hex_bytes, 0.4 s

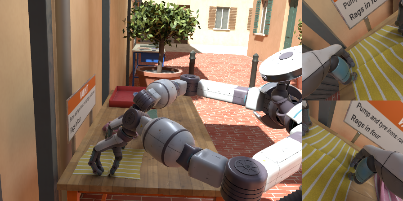R -131 589 1356, 0 100 0, -100 0 6, 23, tips 22 39 152, 30 82 154, 6 82 154. L -151 589 1107, 0 100 -1, 100 0 -8, 25, tips 22 -37 152, 30 -82 153, 6 -84 154. Base. Camera 1459, 1 26 97, 100 -4 0

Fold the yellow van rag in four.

802812800800800800DC78038227F78007ED7FF8017DC7F97FA7EC7FF800800800CF78008008007FF80F8008018147FF800800800
